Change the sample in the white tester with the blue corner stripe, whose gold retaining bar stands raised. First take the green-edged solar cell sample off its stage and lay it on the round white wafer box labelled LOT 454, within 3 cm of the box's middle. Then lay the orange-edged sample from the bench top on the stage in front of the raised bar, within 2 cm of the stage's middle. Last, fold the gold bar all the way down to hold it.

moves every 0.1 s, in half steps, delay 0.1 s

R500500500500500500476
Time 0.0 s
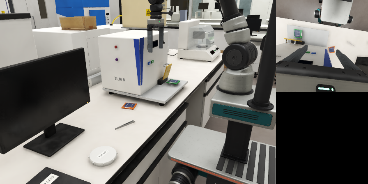C522 R524558561500600500449500414128e584466500

R504504506
R511512513
R526530530500500502500
R541548548502500502500
R554564565502500504500
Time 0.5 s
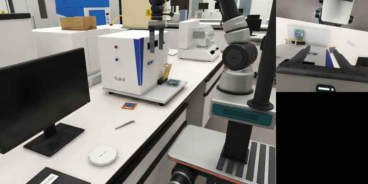C522 R526561563500600500449500414104e584467501

R565574574504500506500
R569580582504500508500
R573584584504500508500
R571582584504500508500
R571584584506500508500
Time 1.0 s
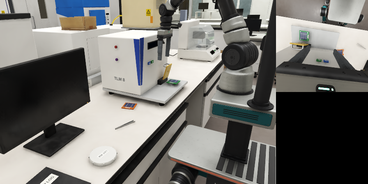C522 R539576579496600502449499414104e585469508

R571582584506500508500
R571584584506502508500
R569586582504502506500
R567590580504502506500
R559594575504500506500
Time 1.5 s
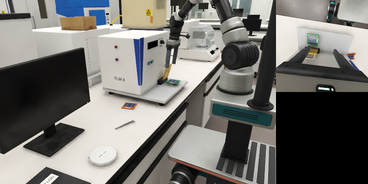C522 R553593596491599505449499414104e587475521

R548598565
R533588548
R518570531
R507546516
R502528508
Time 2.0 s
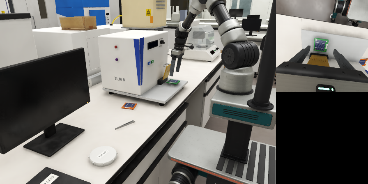C522 R561611606488599506449499414104e589485535

hold
R498506502
hold
hold
hold
R500502500
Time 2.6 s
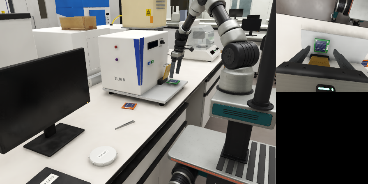C522 R561613607488599507449500414104e589487537

R500512500
R500526502
R498546506
R499558510500498500500
R498556508
R498544504
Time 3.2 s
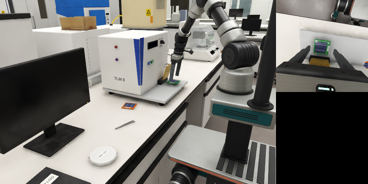C522 R561619608488599507449500414104e588490540

R498524502
R498510502
hold
R500502500502500500470
hold
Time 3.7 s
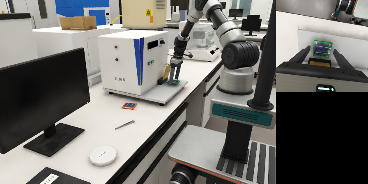C522 R560625609488599507449500414104e587494543

hold
hold
hold
hold
R502486496500502500492
R499472488500504500500
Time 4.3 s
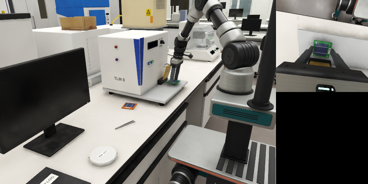C522 R560625609488599507449501414079e587494542

R488452465500510500500
R474444437500514500500
R456452407498518500500
R443468387498518500500
R434484378498520500500
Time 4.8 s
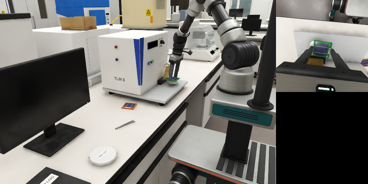C522 R556616598489599509443500418079e586485534

R432494374500520500500
R430496374500522500500
R430498374500524500500
R430498374498526500500
R430500374498526500500
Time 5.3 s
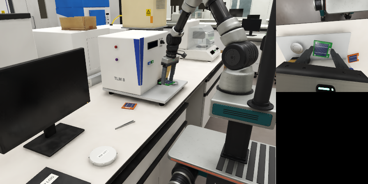C522 R542615573490599510431501428079e578477518

R430500372498526500500
R430500374498528500500
R430502374498528500500
R430504374498530500500
R430504374500530500500
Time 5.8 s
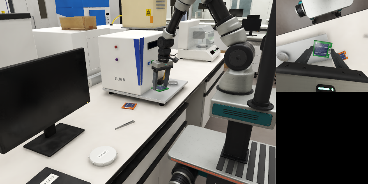C522 R528615547492599511418500442079e569473502

R430504372500530500500
R430504374500530500500
R430506374500530500500
R428508374500530500500
R428508372500530500500
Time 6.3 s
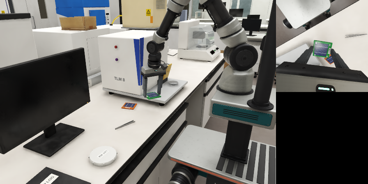C522 R515616522495599513408500461079e560474483

R430510372500530502500
R430510374500530502500
R430510374498530502500
R430510374498530500500
R430512374498528500500
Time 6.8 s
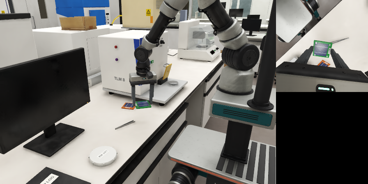C522 R501618497497599514402500481079e554479464

R430512374500528500500
R430514374500528500500
R430512372500526502500
R430512374500526502500
R430512374498524502500
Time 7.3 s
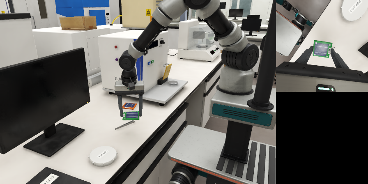C522 R487620471500599514400500501079e549488448

R430512374498524500500
R430514374498522500500
R430516372500520500500
R430520374500516502500e474584443
R432532378500516502500
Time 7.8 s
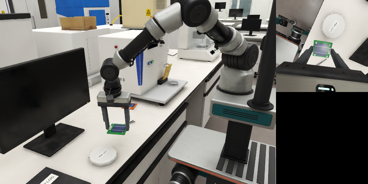C522 R473623446503599514401500517079e544501435

R437546388498516502500
R451562413
R466568442
R482558469
R491540489
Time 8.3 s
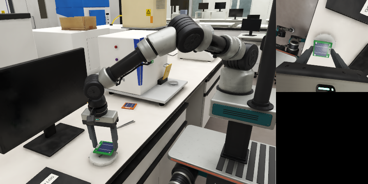C522 R463633427504599514403500525079e538520427

R498522496
hold
hold
R500502500500502500525
R500500500
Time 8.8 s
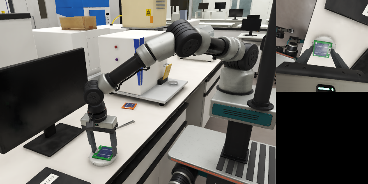C522 R462637426503599513403500525079e536524427

hold
R500498500500500500500
R500498500
hold
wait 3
R500486502
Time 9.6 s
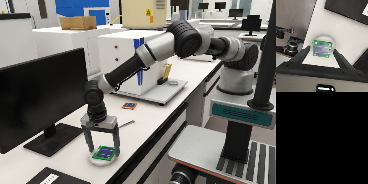C522 R462637426503599513403500525104e536524427

R502472508
R506450532
R512440561
R516446595
R521462619
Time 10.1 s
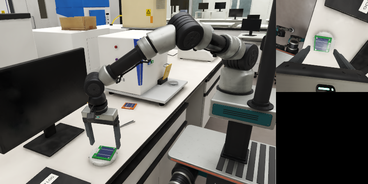C522 R463629431503599513403500525104e537518428

R524480631
R526488637
R527492639
R527494639
R527494639
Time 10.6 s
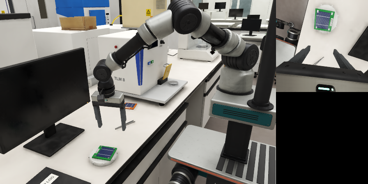C522 R467625458503599513403500525104e538507438

R527494639
R527494639e492480559
R525492639
R525492639
R525492639500502500500
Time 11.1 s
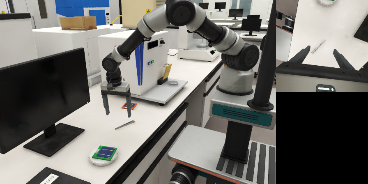C522 R472624486503599513403500525104e536501451

R527494639
R527494639
R527494639
R525494639
R525498639502500500500
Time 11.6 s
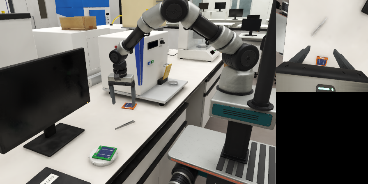C522 R477623514504599513403500526104e534499466

R524506637
R524522629
R523536615
R517542583
R511542549
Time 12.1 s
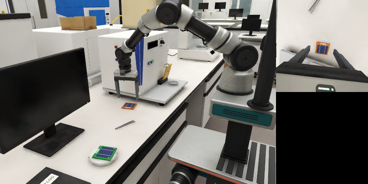C522 R482626540504599513403500526104e532502482

R503532522
R500522508
R500510504
hold
hold
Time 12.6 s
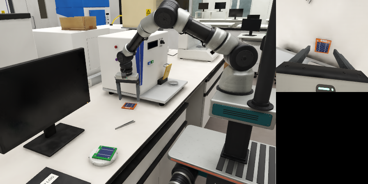C522 R482631544504599514403500526104e530506487

R500512502
R498524502500502500500
R498544504
R496554504
R496552504500502500500
R498540504
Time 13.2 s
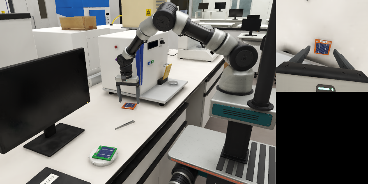C522 R482637545504599514404500527104e528510488

hold
R500510502
hold
R500502500500500500470
hold
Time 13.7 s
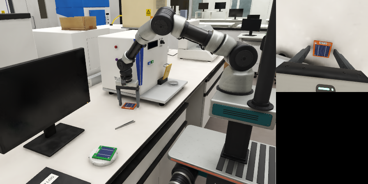C522 R482642545504599513404500528104e527514489

hold
hold
hold
hold
hold
hold
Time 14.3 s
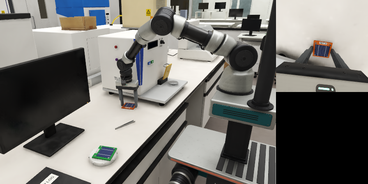C522 R482642545504599513404500528079e527514489

R500500500500500500492
hold
hold
R500486500500498500500
R504468498500494500500
R516438493500488500500
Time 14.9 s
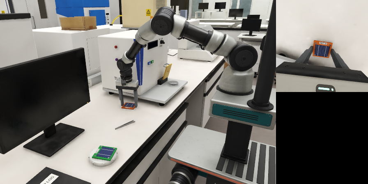C522 R482641545504599513404500527079e527514489

R533414484500480500500
R560408470500472500500
R586416461500466500500
R606434461500460498500
R615448473500454498500
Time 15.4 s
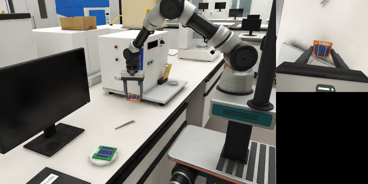C522 R492625541501599514401499511079e536497486

R614460497500452498500
R611468519500452498500
R605476544500452498500
R598482564498452498500
R593488586500452498500
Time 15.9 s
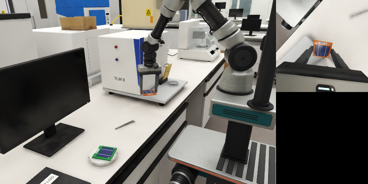C522 R514618543497599514403500478079e553480490

R588494601500452500500
R585498611500452500500
R583500615500454500500
R581500617500454500500
R581500617500454500500
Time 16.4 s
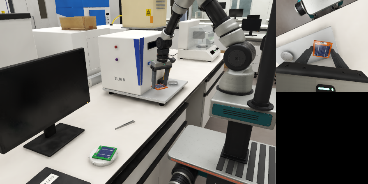C522 R531617563493599512415500447079e566477508

R583500617500456500500
R581500617502458500500
R581500617502462500500
R581502617502466500500
R579508617502470500500
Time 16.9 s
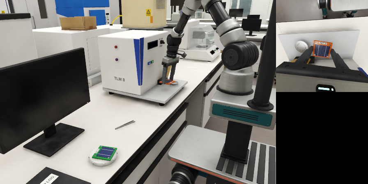C522 R548617587490599509435500424079e579481525

R575518614502472500500
R558532595502478500500
R540544572500484500500e518554559
R519542541
R507534522
